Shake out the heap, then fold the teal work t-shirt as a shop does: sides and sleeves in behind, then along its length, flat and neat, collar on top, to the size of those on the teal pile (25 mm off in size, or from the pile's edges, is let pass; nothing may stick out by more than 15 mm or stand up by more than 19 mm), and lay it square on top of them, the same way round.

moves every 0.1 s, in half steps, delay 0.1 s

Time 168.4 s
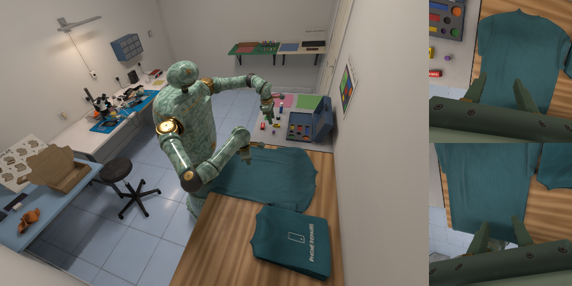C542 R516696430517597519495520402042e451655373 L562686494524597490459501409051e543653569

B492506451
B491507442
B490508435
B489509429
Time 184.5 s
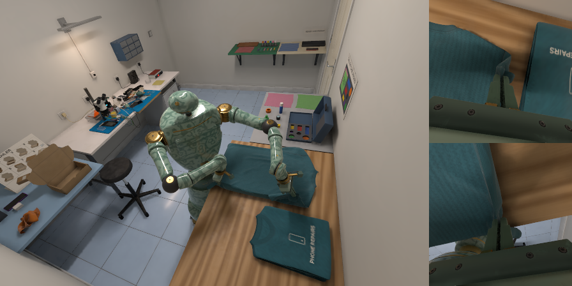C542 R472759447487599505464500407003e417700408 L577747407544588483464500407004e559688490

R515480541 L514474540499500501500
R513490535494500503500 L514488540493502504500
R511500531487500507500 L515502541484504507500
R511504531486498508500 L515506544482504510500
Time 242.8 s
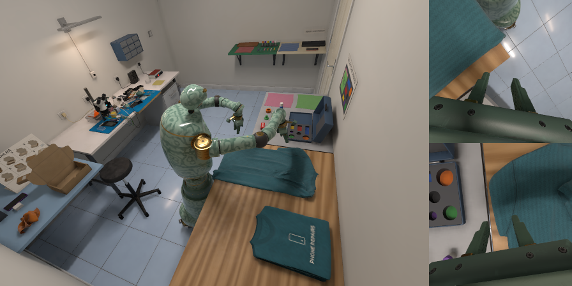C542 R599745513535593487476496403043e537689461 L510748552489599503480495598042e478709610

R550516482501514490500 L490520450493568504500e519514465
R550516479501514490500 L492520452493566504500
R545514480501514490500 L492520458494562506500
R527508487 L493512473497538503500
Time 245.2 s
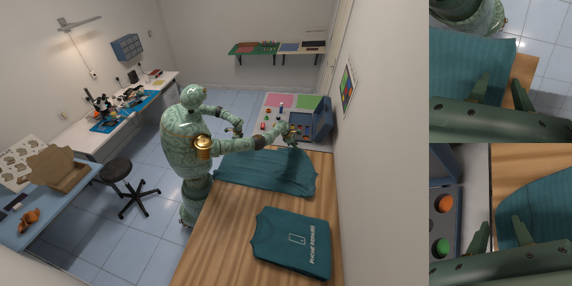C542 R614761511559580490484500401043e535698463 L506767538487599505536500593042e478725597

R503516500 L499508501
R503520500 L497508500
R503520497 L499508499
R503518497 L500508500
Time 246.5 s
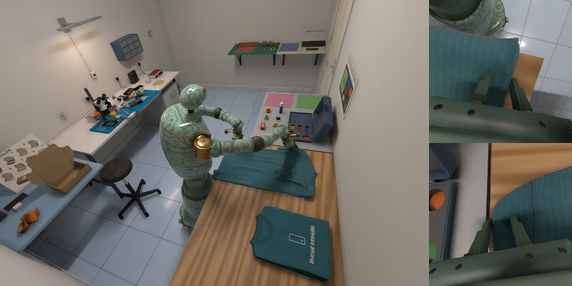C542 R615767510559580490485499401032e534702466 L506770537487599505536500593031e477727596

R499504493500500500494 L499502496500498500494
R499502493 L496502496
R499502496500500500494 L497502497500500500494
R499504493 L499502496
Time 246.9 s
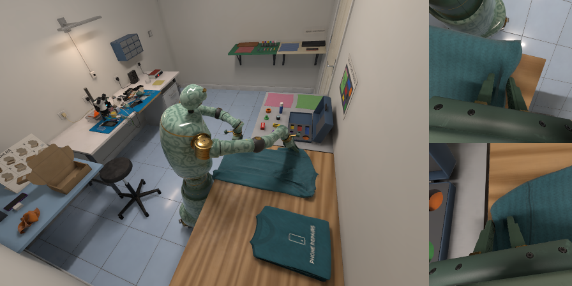C542 R615767509560580490485499401020e534702464 L506770536487599504536501593018e477727596

R497502492501500501494 L497502494501500501494
R499502490 L496502493
R499504493500500500495 L497502494500500500496
L499502499
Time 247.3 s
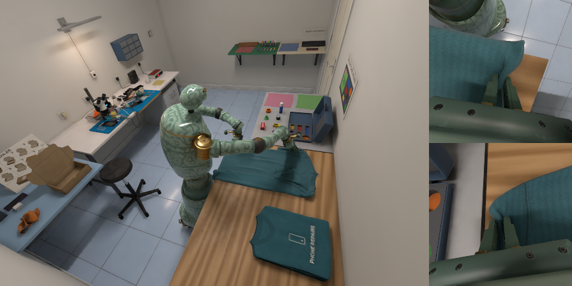C542 R615767508560580491485500401008e535702462 L505770535487599505536501593008e477727595

R499502499501502501497 L499502501500500500497
hold
R500502500500500500497
hold
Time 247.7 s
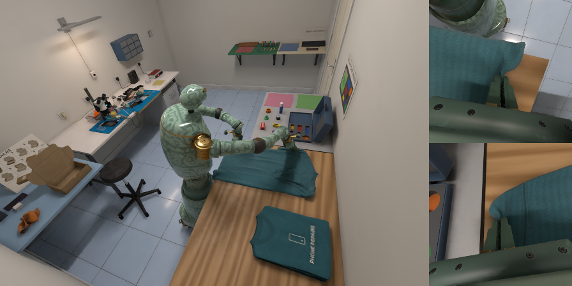C542 R615767508560580491484500401003e535702462 L505770535487599504536501593004e477727595

L500502500500500500497
R499502499500500500504
hold
L500502500501500501504
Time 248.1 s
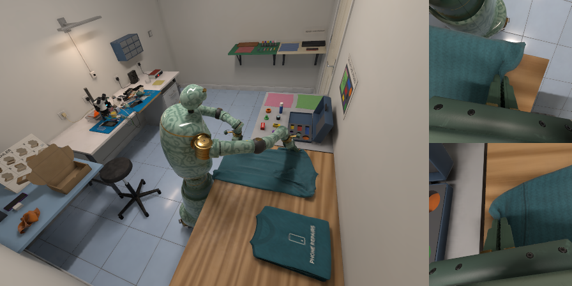C542 R615767508560579491485500401003e535702462 L505770535487599504536501593003e477727595

hold
L499502501501500499500
hold
L500504500500500500500
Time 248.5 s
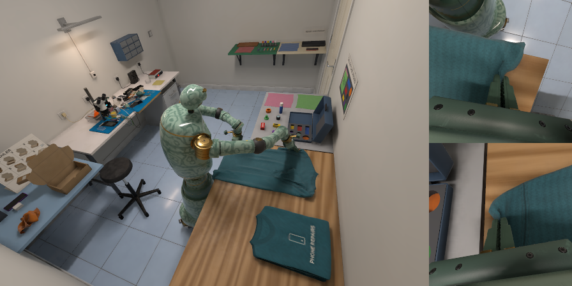C542 R615767508560579491485500401003e535702462 L505770535487599505536500593003e477727595

hold
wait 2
R497486494504500501500 L497490497503500500500
R496470490508502503500 L496478496504500499500
R496462487511502503500 L496472493504500499500
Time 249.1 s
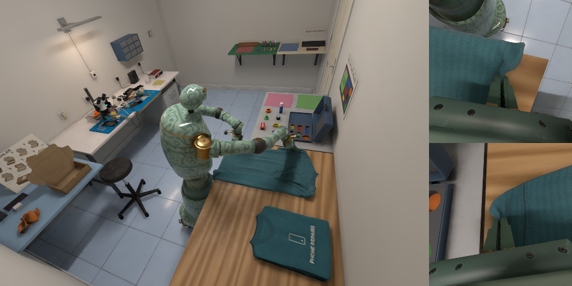C542 R614766507560580492484502401003e536700458 L505768535487599506536499593003e479725595

R494460489511500500500 L496470493506500500500
R492460480510500501500 L496474490506500500500
R489460472510502501500 L494476486506500500500e520478486
R487460467510502501500 L492478483506500500500
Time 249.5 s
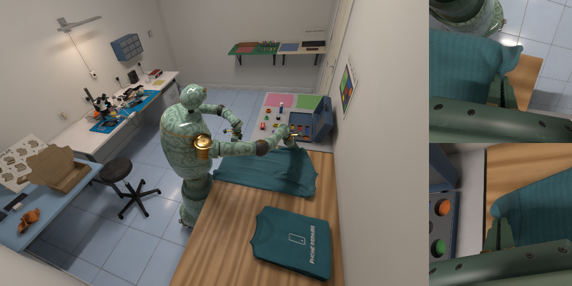C542 R613757503558581498484510402003e537695446 L504762533488599510536495593003e484718593

R486460466510502501500 L492478480504500499500
R485466462510502501500 L490480479504502499500
R483472455511500500500 L490484476504502499500
R483474452511500500500 L490486473504500499500
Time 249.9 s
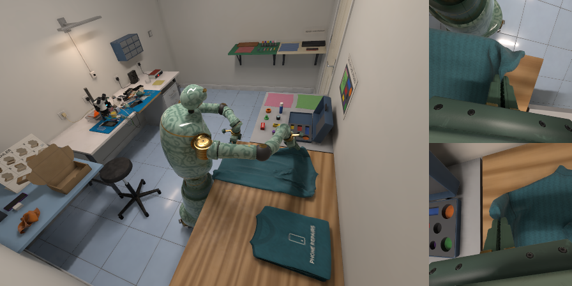C542 R610750495558581504482517403003e535691432 L503758528489598513537491593003e488713589

R480476452510502501500 L487486473506500500500
R479484450510502501500 L487490473506500500500
R479490448510500501500 L489494472504500499500
R480494446510500501500 L489496472504500499500
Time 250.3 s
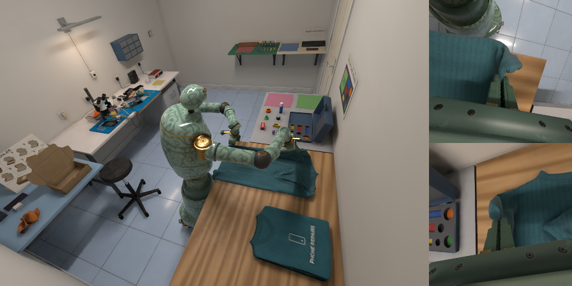C542 R605745484557581510482525405003e531690418 L500756522489598517537488592003e492709583

R480494446510502501500 L489496472506500497500
R482498453510502501500 L489498474
R483504457507500501500 L489502477504500499500
R483508460507500501500 L490504479
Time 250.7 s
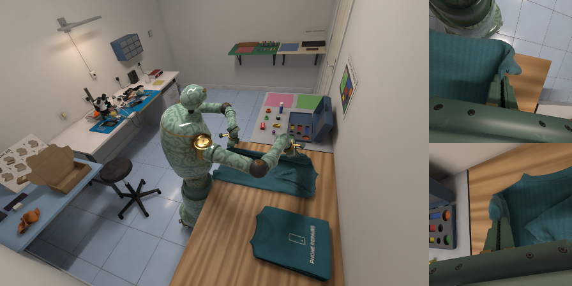C542 R601745473557581516480531407003e524691406 L498755516491597521537484592003e494706576

R483508460508502500500 L492504477503500500500
R485512462508502500500 L492506480504502499500
R487516465508500500500 L492508483
R487518467507500501500 L493510482504500499500
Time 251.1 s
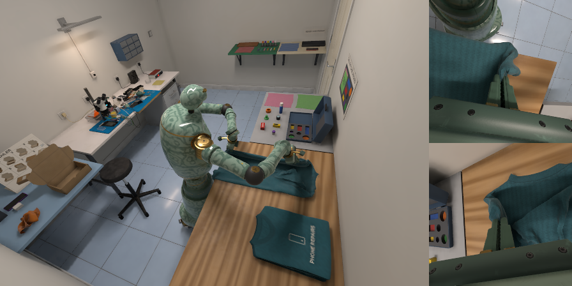C542 R598748464556580520480537409003e518692398 L496757512492597524537481591003e495706570

R486518469507502501500 L493510482
R489520472508502500500 L493510484504500499500
R490522476508500500500 L494514489e496514482
R490526479507500501500 L494514489501500499500e494516483
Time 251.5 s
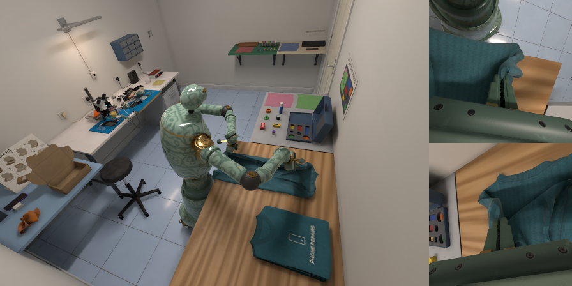C542 R596752458556579525479542412003e513693394 L495759508492596527537478590003e495708565

R492528480506500500500 L494516489501500499500e496512484
R493540482503500500500 L496522490e494518486
R494550483 L494528491e492526489
R496534490 L496518496e493518493
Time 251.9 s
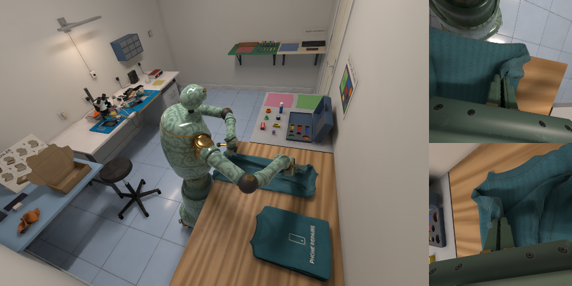C542 R594761453555579527478545413003e511696392 L494764506493596528537477590003e493712562

hold
hold
hold
hold
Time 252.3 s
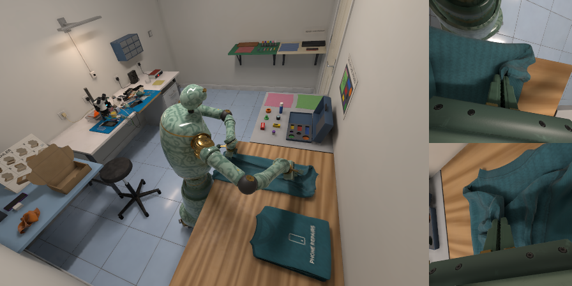C542 R594764453555579527478545413003e511696392 L494766505493596528537477590003e493713562

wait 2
R501500504 L499502499503500500500
R503502508 L499504496
R503504511 L499504496
R501502510501500499514 L497502497500500500510
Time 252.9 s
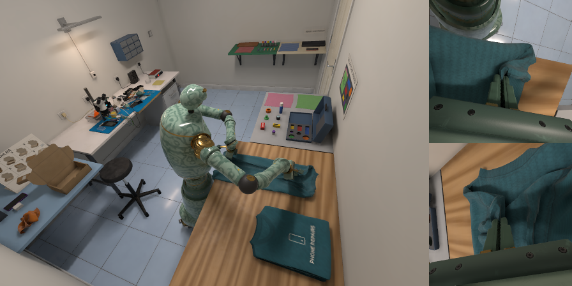C542 R594764454555579527478545413003e512697393 L494766505493595529537476590003e493713561

L496500493
R500498500500500500523 L494498489500500500512
R499496499 L494496489
R497496497 L494496489
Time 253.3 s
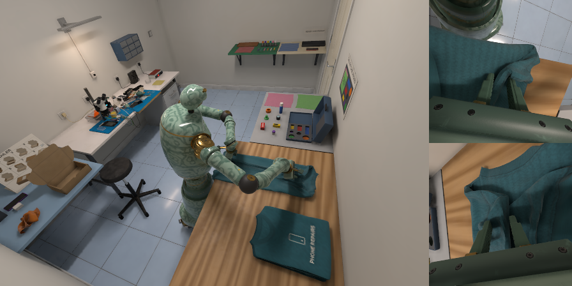C542 R594764455555579528478546414034e512697393 L493766503492595529537476590026e493712559

R497490494 L493496484
R496482493 L492494480
R496480493 L492494480
R494478491 L493490482
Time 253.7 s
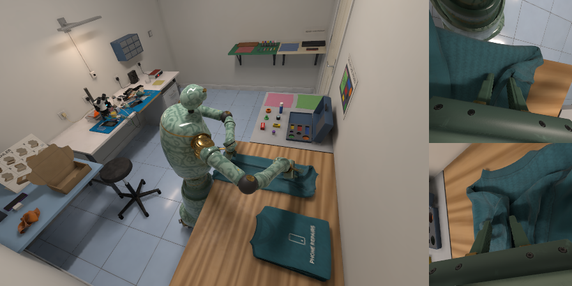C542 R594761453555579528478546414034e511695392 L491765499492595529537476590026e493711555

R494466491 L504470490
R493454490 L514448497
R493448490 L517440503
R494450491499500501509 L520440509500500500504e513456510
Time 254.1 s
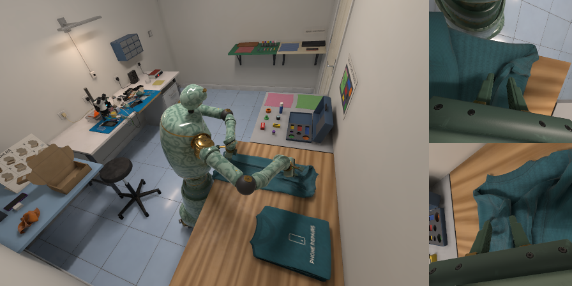C542 R593752451556578527478546414034e508692389 L493756497493596529537476590026e495703554

R497454497490502510500e513476507 L530450530493500501500
R501460507480504517509e534476526 L539462554489500503503
R504460513474504520500e542482537 L544466567486498503500e502486582
R503462511473504521509e545480543 L545466565484498504503
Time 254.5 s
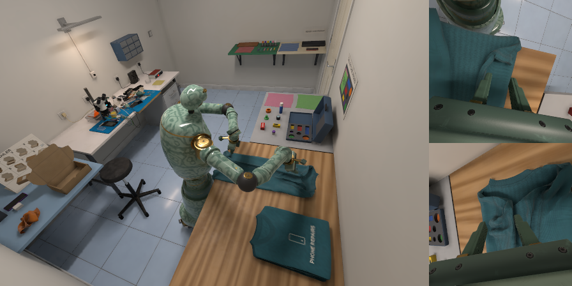C542 R593743451548587516473531409052e513688393 L502746508491597521536484592033e497699567

R501460507474506520500 L544466564484498504500
R503460508476506521509 L544468564487498504504e488484573
R503458511476504521500 L544466564487500504500e486478568
R501462510476504518500 L541468558486500503500
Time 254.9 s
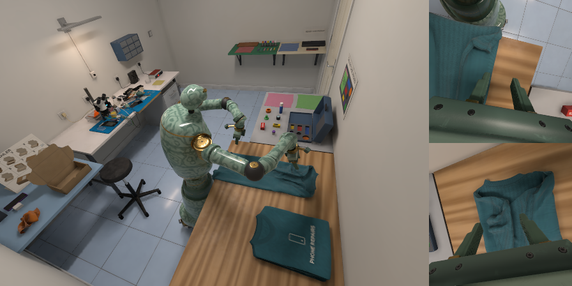C542 R594734453534594496466509406070e523681404 L512738522488599510536495593040e495696584

R500476506484504513500 L524480535
hold
L499498499500500500500
hold
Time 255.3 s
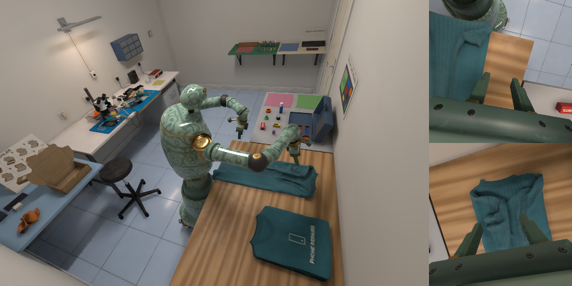C542 R594731453528595489464500407070e526678408 L515736526487599506536499593040e493696588

R500502506500500500494 L494504497
R500524523500500503500 L475520480
R501546541503498506494 L455536460500500500497
R503554548504498507500 L445542453
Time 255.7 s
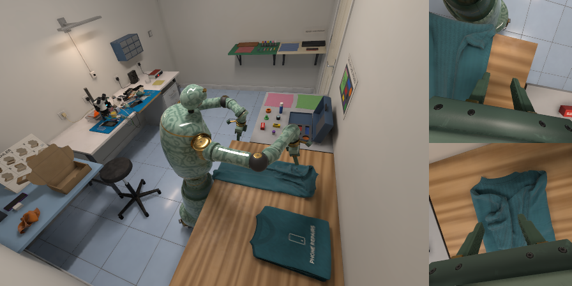C542 R594736458526596490465500407058e528680412 L510740522487599506536499593040e493699586

R501554550503500508494 L444542452
R501556550501500507500 L442544453
R501552547503500506494 L446542457499498501500e494544469
R501530530 L468524473
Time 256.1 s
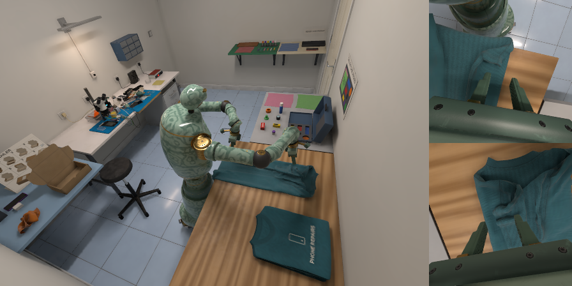C542 R595749469521598492465500406046e532686422 L498750512487599505535500594037e493707579

R499508510501500501494
hold
hold
R501502499 L500504500497516500500
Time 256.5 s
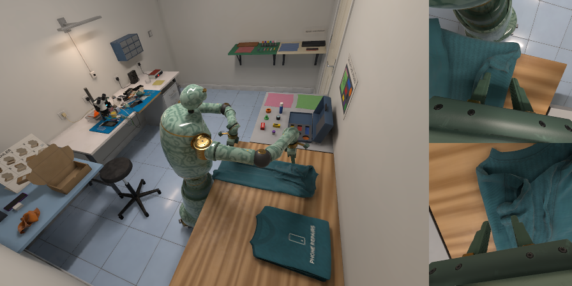C542 R595750470520598492465500407040e533687423 L496751511486599505535500594037e493708578

R503508497 L499508501496530501500
R503510497 L497508503496534501500
R503508497500500500497 L499508501494534500500
R501508499 L499508501494534500500
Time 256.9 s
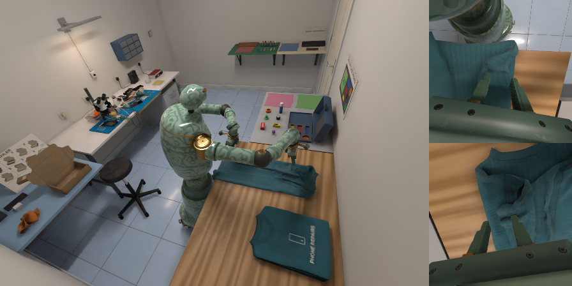C542 R596752470520598492465500406037e533688423 L496753511487599505557503582037e492712578

R501510499 L499508501496534501500
R501510499 L499508501496534501500
R501510499 L499510501496534501500
R503510497 L497510503496532501500
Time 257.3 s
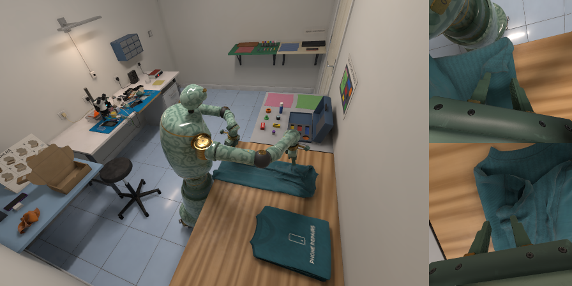C542 R596755470520598492465500406037e533689424 L496755511487599505576507564037e490716578

R503510497500500500497 L497508503496534501500e494512503
R501510499 L499508501494534503500e496510501
R501510499 L499510501496534501500
R501510499 L500508503496534501500
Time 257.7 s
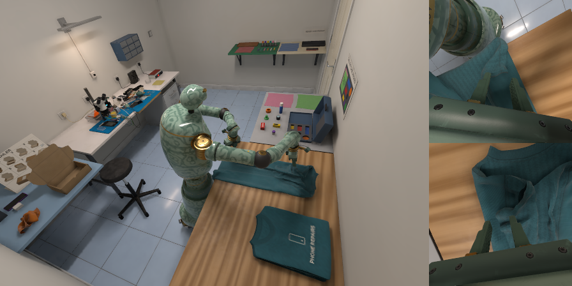C542 R597757469519598492465500406034e533691424 L496757512487599505590510542037e488719578

R501510499 L499508501496532501500e496506504
R501514499 L499516501497518500500e496506504
R501520499 L499522501
R500522500 L499524499
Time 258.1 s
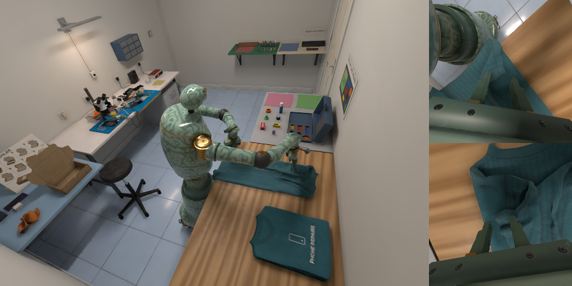C542 R598761469519598493465500406034e533693425 L496761512487599505595511528037e487722579

R500522500 L499522499500500500500
R501522499 L497522500
R500522500500500500494 L499522501500500500494
R500514500 L499514499
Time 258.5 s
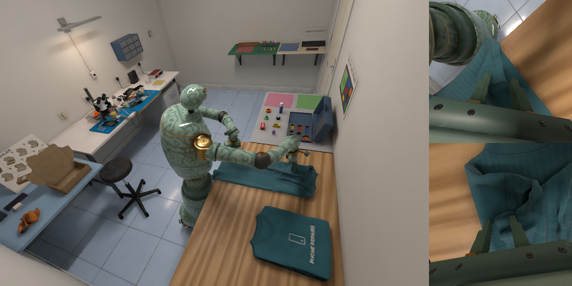C542 R598766469519598493465500406028e533695426 L496766512487599505595511528033e485726578

R499502499500500500494 L499504499499500499494
L496500499
R499498499501500499494 L494498500500500500494
hold
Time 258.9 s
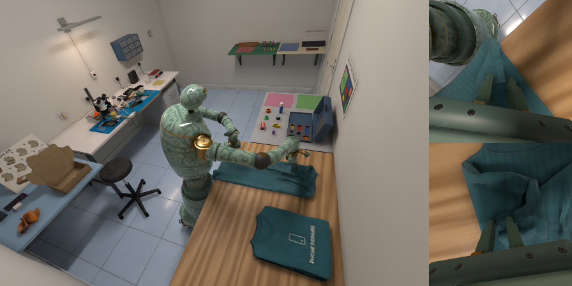C542 R598766469520598493465500406016e533696426 L495767512487599504596511527021e484727578

R500500500500500500497 L499498499500500500494
L497500500
R499498501500500500496 L497500500500500500495
hold
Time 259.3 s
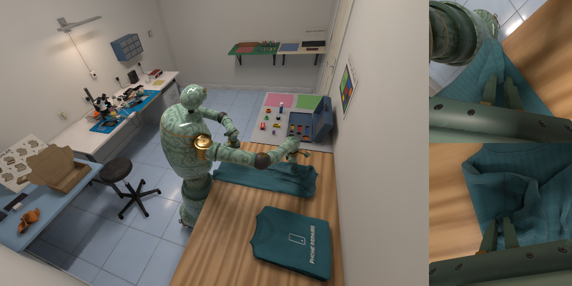C542 R598766469520598493465500406008e533696426 L495767512487599504596511527011e484727578

R499498499500500500497 L500498500500500500497
hold
R500498500500500500497 L500500500500500500497
hold
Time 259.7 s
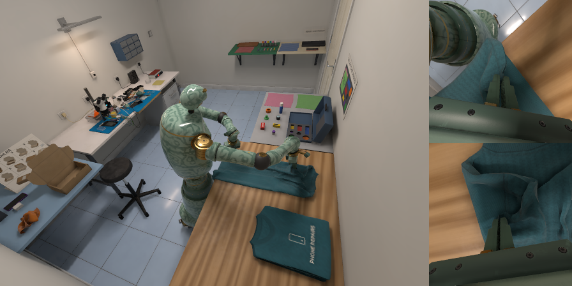C542 R598766469519598493465500406002e533696426 L495767512487599504596511527003e484727578

hold
R497500500500500500504
hold
L497498500500500500504
R500498500
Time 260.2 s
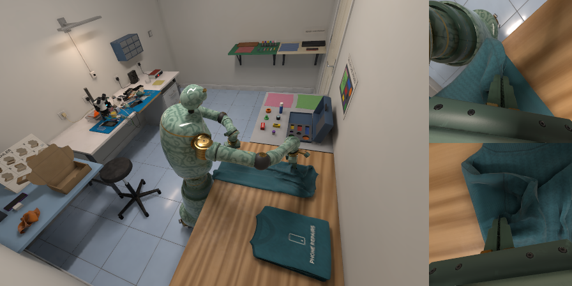C542 R598766469519598493465500406002e533696426 L495767512487599504596511527003e484727578

hold
L500500500
hold
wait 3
R496484490 L493488499
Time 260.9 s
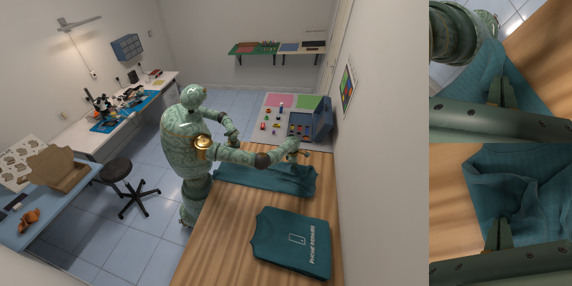C542 R598766469519598493465500406002e533696426 L495767512487599504596511527003e484727578

R492468480 L487478496
R489460477 L484476496
R489464477 L484478496
R486470469 L482484496500498511500
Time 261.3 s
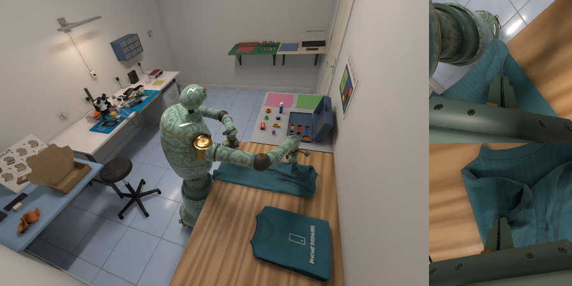C542 R596759464520598493465500406002e531691420 L492762511487599504596511527003e487723578

R483476460 L477492494498498521500
R482478456 L475496494497500525500
R482482456501500499500 L476498496498500524500
R486492466510500496500 L483500497500500514500
